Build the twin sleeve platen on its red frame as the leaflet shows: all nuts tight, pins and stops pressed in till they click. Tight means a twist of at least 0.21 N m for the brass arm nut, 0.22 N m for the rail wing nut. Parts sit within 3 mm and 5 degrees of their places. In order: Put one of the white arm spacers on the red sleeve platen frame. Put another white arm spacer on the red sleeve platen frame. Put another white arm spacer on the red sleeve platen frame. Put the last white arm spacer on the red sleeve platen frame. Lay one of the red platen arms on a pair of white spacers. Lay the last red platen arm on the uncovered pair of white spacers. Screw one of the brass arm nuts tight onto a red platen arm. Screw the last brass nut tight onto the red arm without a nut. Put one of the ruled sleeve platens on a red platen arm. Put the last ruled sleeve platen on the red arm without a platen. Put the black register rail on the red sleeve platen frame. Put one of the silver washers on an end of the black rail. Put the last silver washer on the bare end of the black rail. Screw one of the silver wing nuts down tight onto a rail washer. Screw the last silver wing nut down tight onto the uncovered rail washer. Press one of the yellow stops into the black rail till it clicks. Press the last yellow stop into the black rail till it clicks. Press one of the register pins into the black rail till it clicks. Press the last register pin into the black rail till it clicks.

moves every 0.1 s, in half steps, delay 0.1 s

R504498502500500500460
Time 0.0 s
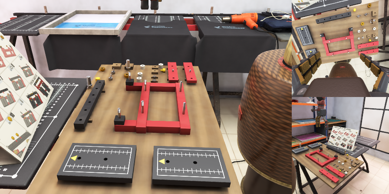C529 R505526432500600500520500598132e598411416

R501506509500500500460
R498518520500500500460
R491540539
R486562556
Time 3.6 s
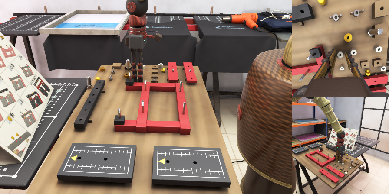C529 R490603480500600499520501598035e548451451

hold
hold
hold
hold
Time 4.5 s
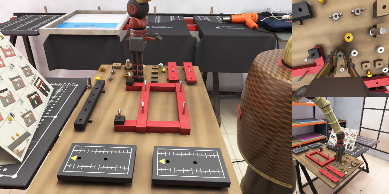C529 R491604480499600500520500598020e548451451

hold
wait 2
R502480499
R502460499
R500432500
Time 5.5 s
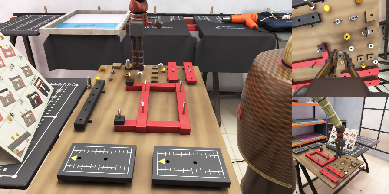C529 R491585477499600500520500598020e557438444

R508458408
R508482393
R509492390499500498500
R510496392
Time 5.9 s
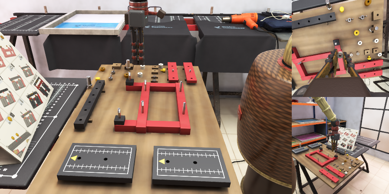C529 R492577458499600501520499598020e561432432

R508496393
R510498392
R510498392
R511498394
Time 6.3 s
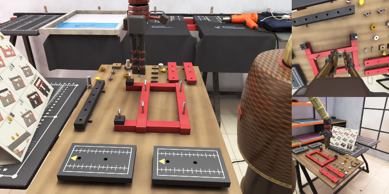C529 R494577435500600501520499598020e563429422

R508498398
R508500412
R506502427
R505504452
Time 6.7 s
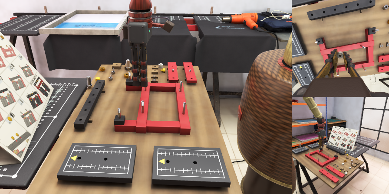C529 R495578415500600501520499598020e563429413

R505508471
R504506488
hold
hold
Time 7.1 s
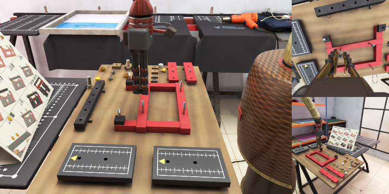C529 R496579409500600500520500598020e563429411

hold
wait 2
R502496503
hold
hold
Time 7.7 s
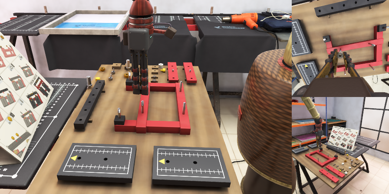C529 R496579409500600500520500598020e563429411

hold
R504510502
R506522501
R506530501500502500500
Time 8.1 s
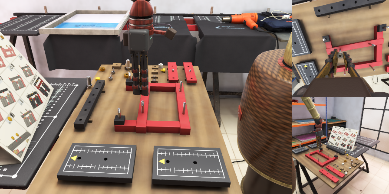C529 R496582410500600500520500598020e561431411

R503526501
R503518501
R503510501
R504508502
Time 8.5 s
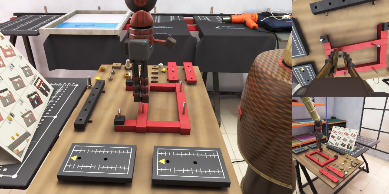C529 R496587409500600500521500598020e558433411

R504508502
hold
hold
hold
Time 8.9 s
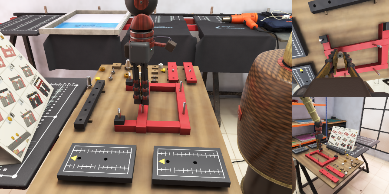C529 R496588409500600500521500598020e558434411

R503508501
R501520502
R501532502
R503536501
R503532501
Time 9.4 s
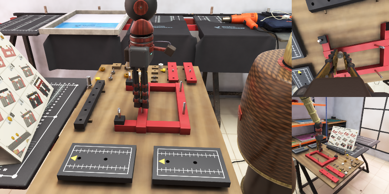C529 R496594409501600500521500598020e553438411

R501520502499500503511
R504510502
hold
hold
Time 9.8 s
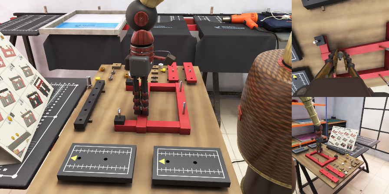C529 R496598409499600500521500598020e552440411

hold
hold
hold
hold
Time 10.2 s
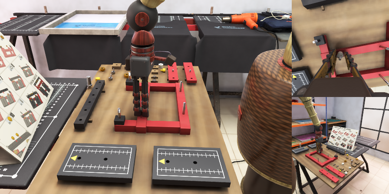C529 R496598409499600500521500598031e552440411

R501478502
R501458502500500500504
R500432504
R503420512
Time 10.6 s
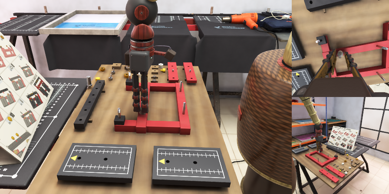C529 R496591410499600500521500598031e556435411

R499434550
R497466589
R495490612
R492496614
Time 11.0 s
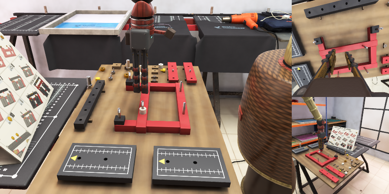C529 R495582425499600499521501598035e561431419

R495496612
R497496611
R498498613
R498500613
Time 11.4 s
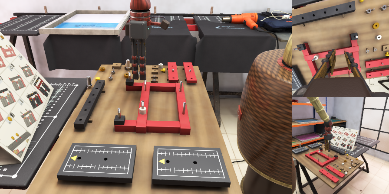C529 R494582448500600499521501598035e560433430

R496498614
R495498615
R496500614
R497504611
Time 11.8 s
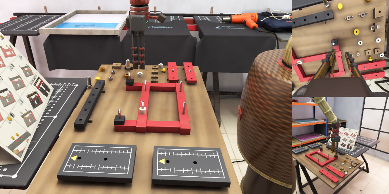C529 R492582472500600499521501598035e558437442

R496514606
R496528598
R500546567
R503558534
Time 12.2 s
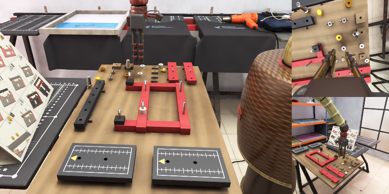C529 R491588491500600499521501598035e555444453

R503552508
R502536499
R501516497
hold
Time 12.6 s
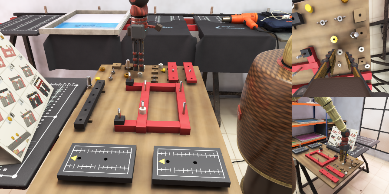C529 R491596493500600500521500598035e552449456

hold
hold
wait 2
R501498494
hold
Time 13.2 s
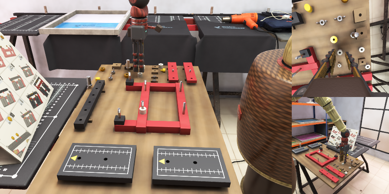C529 R491597492500600500521500598035e552450456

hold
hold
R501504497
R501514497
R501524497
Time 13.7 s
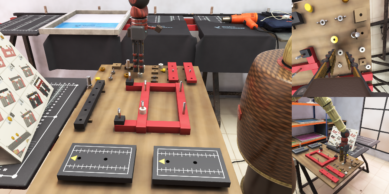C529 R491598492500600500521500598035e551451456

R502526499500498500479
R502522499
R502516499500500500500
hold
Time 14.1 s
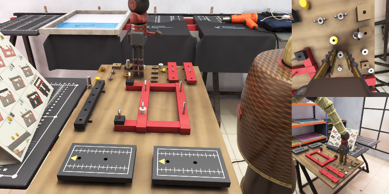C529 R491603492500600500520500598032e549454457

hold
hold
hold
hold
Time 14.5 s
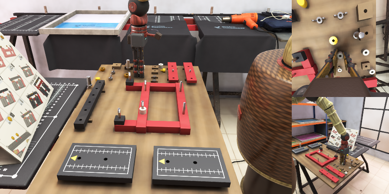C529 R491604492500600500520500598020e549454457

R501496497500500500493
R501496497500500500504
hold
R503498498
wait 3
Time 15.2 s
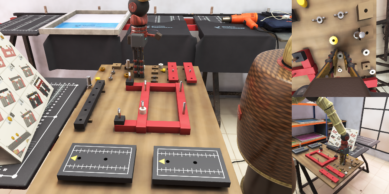C529 R491604492500600500520500598020e549454457

hold
R502480499
R502460499
R500434500
R503418493
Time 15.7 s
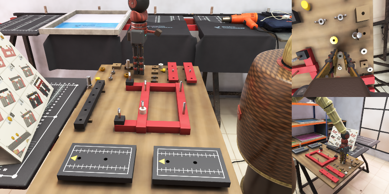C529 R491597492500600500520500598020e551450456

R503406482
R505408464
R509430435
R513456412
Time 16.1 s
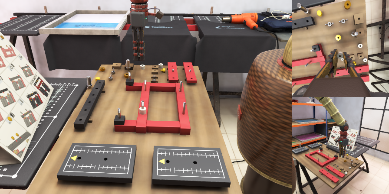C529 R492580485499600500520500598020e559438448

R516480398
R516490395
R517496397
R517498399
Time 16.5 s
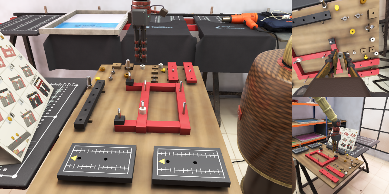C529 R495577464500600501520499598020e563432436

R515500412
R512502429
R509506451
R506508472
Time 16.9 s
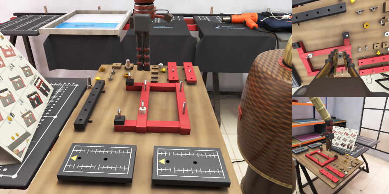C529 R498578448500600500520500598020e564430429

R504506488
R503500498500500500500
hold
hold
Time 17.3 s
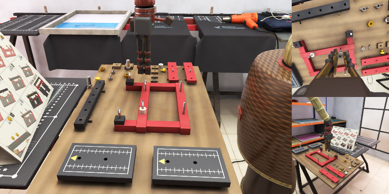C529 R498579447500600500520500598020e564431429

hold
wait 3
R502498503
hold
hold
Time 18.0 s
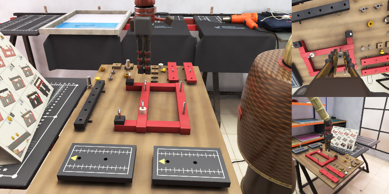C529 R498579447500600500520500598020e563431429

hold
R503506501
R503514501
R503520501
R501518502
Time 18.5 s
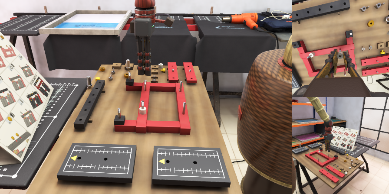C529 R498582447500600500520500598020e562432429

R503520501
R503518501
R503514501
R503510501
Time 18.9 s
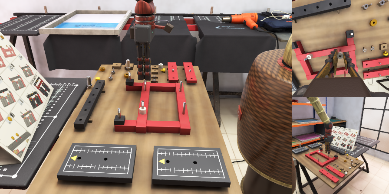C529 R498586447500600500520500598020e559435430

R503508501
R503508501
hold
hold
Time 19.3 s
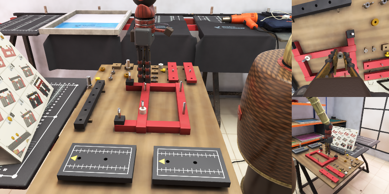C529 R498589447500600500520500598020e558436430

hold
hold
R501508502
R501522502
R503534501
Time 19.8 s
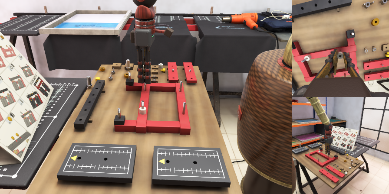C529 R498590447500600500520500598020e557437431

R503534501
R503530501
R503522501499500503511
R503510501
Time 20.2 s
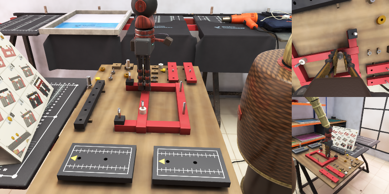C529 R498598447500600500520500598020e553441432

hold
hold
R503500501
hold
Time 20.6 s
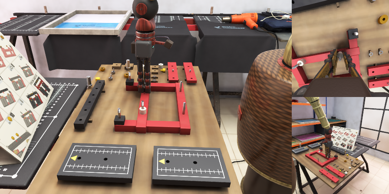C529 R498598447499600500520500598029e553441432

hold
hold
R503484501
R503464501
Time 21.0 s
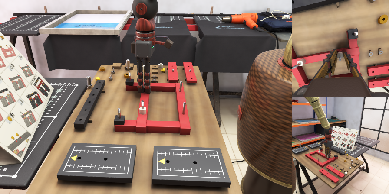C529 R498598447500600500520500598030e554441432

R503434501
R502418506500500500504
R498430542
R496458580
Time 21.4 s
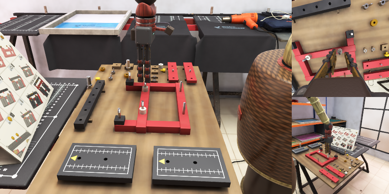C529 R498584450499600500520500598031e561433431

R495484605
R492494611
R496496609502500499500
R498496608
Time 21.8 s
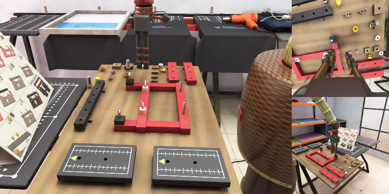C529 R496582472500600499520501598035e561436442

R496496606
R496498606
R495498608
R496502606
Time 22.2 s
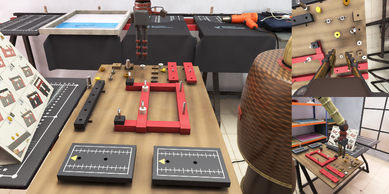C529 R495582495500600499520501598035e559441454

R496514602
R496528590
R498546560
R501556528
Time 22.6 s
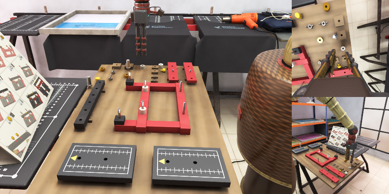C529 R494588514500600499520501598035e556450465

R502550503
R501532497
R501514494
R502502496
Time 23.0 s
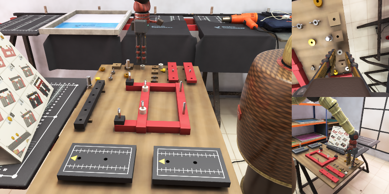C529 R494596515500600500520500598035e554455467

hold
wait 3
R500496496
hold
hold
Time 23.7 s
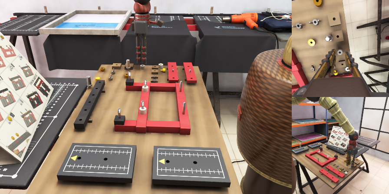C529 R493596515500600500520500598035e554455467

hold
R501504497
R501514497
R501524494
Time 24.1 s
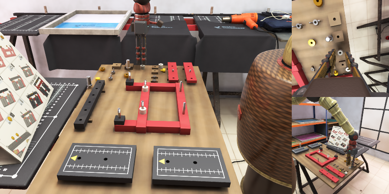C529 R493598515500600500520500598035e553456467

R501526497500500500479
R501522497
R502516499
hold
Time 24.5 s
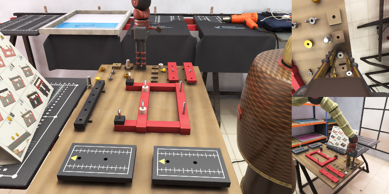C529 R493604515500600500520500598032e551460469

hold
R501496497
hold
hold
